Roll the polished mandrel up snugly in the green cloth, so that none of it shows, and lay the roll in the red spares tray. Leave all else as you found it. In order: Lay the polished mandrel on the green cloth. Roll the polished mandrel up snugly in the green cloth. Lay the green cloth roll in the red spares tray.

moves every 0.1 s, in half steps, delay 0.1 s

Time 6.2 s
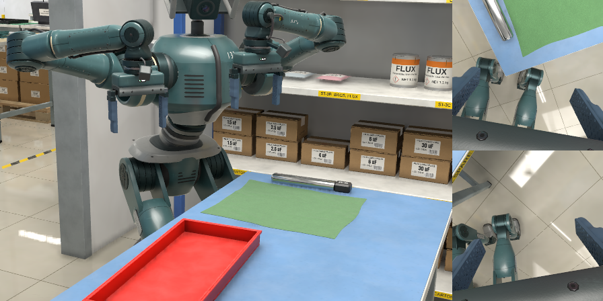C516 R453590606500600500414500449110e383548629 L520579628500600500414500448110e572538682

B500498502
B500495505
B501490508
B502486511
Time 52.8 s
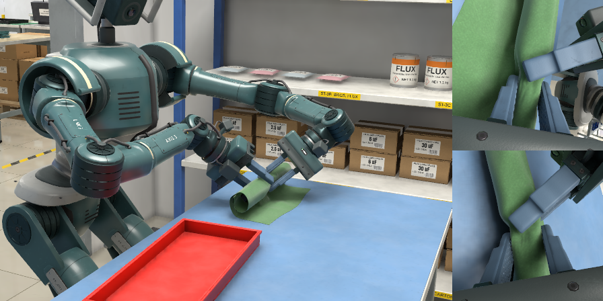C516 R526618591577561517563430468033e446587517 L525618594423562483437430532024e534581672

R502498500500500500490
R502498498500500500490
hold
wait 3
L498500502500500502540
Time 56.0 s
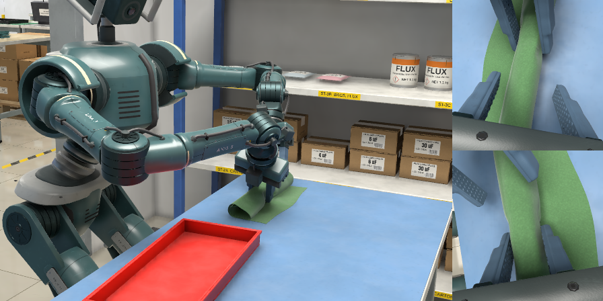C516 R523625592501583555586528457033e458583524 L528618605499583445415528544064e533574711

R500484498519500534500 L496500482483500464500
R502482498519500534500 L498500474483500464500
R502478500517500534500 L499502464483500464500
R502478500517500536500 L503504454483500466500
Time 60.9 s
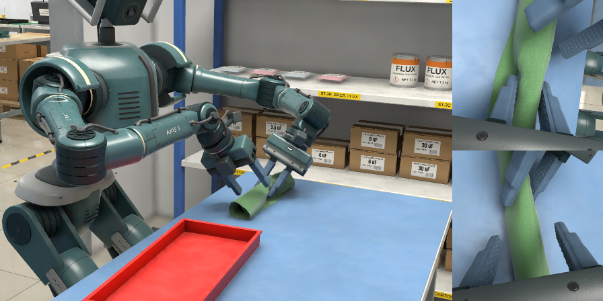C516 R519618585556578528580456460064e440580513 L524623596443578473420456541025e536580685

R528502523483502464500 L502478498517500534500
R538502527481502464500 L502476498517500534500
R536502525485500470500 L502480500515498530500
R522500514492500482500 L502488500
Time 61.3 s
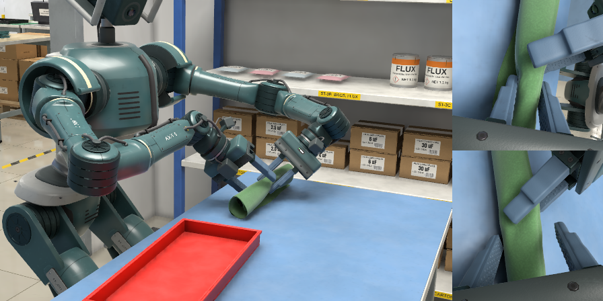C516 R525618591574564518566433466064e445585516 L525619595426564482434433534025e535582675

R508500504496500494500 L500496500502500506500
hold
hold
hold
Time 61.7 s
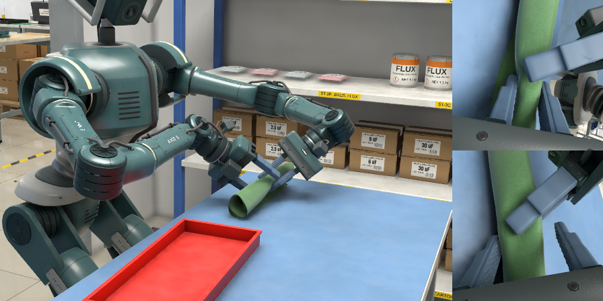C516 R527618592577561517563429468064e447588518 L525618595423561484437429532025e534582672

R498500498500500500460
R498500500500500500460
R500500500500500500460
R500500500500500500460
R500498500500500500490
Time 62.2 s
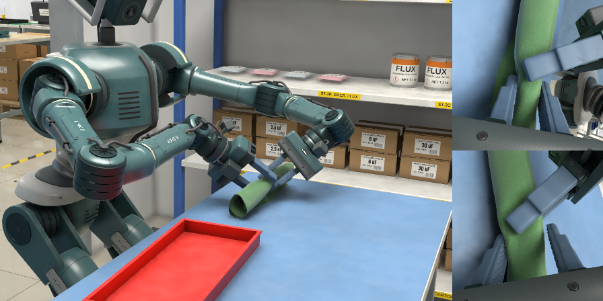C516 R526619592577561517563429468042e447588518 L525618595423561483437429532025e534582672

R502496498500500500490
R502496500500500498490
R502498498500500498490
hold
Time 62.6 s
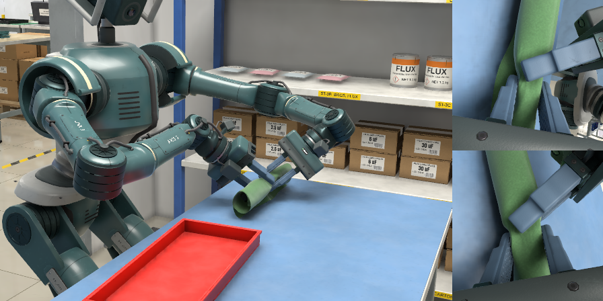C516 R526619592577561517563430468034e447588518 L525618595423561483437429532025e534582672

hold
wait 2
L498500502500502500540
L498500502500502500540
L498500502500502500540
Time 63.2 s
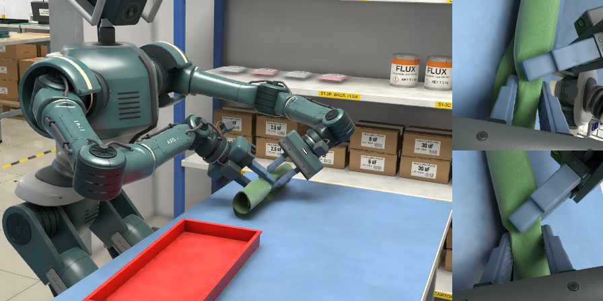C516 R526619591577561517563429468034e447588518 L525618595423561483437429532030e534582673

L500500500502500500535
R500496502
L500500500500500500500
hold
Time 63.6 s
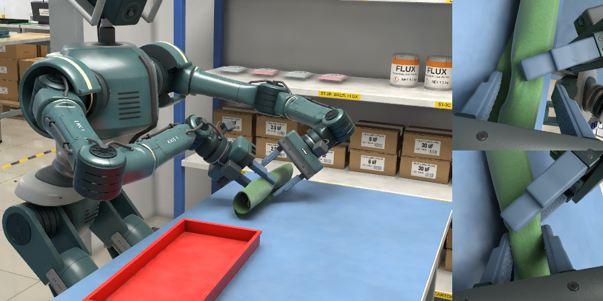C516 R527619591577561517563429468034e447588518 L525618595423561484437429532066e534582672

hold
L504498504
R500498500502500502500 L516490512500500498500
R498494500502500504500 L534478525498500496500e506480516
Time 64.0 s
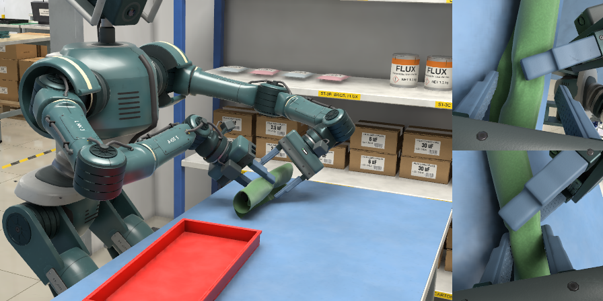C516 R527619592577561517563429468034e447588518 L525618596423561484437429532069e534582672

R498486498504500506500e504478496 L553466539496500492500e508468524
R496474494506500510500 L561458555496500486500e511462538
R494452488508500516500 L553452569494502478500
R486434476510500518500 L537454577493504470500
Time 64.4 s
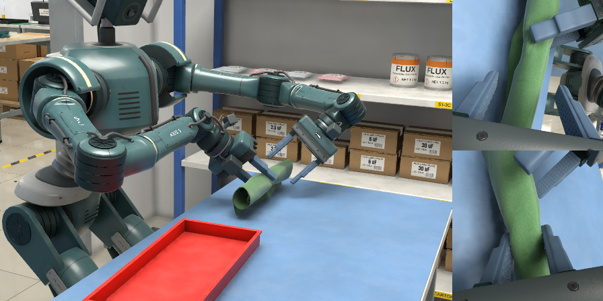C516 R526615591573566519568435466034e447584517 L536610605428567482432435534069e536577677

R481430462510500516500 L523458576493506466500
R473442441508498514500 L515460574493506464500
R467464419506498508500 L513460572493506464500e488462588
R464482401504498504500 L515460572493504464500
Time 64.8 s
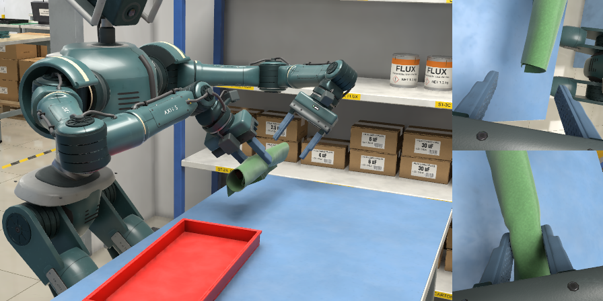C516 R522603581565572523575445463034e441574512 L541602621445581480420456540069e536570695

R460494395502498502500 L513462570495506464500
R462494391500496502500 L513464564495506468500
R462496393e396488488 L509474548496504476500
R462496391500498500500e404486496 L507484530498502486500
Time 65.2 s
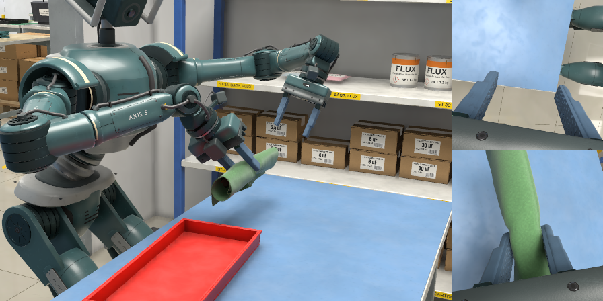C516 R514601560563573526577447464034e420573506 L544594635466591478413478544069e533564712

R460496391500498500500
R460498391 L502500504500500498500
R462494393500496500500
R462494393500496502500
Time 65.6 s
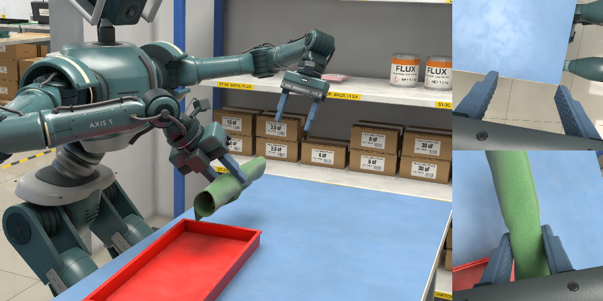C516 R506601537562574527577448464034e401571506 L545593637470593477412483545069e531562716

R462496393500496502500
R462496393
R460496393500498500500
R460494393500496502500
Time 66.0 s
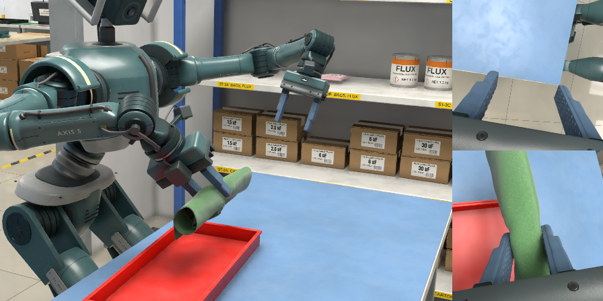C516 R498600515560574529579449466034e392570508 L545593637470593477412483545069e531562716

R462496395
R466496407
R473498429498498500500
R483498458
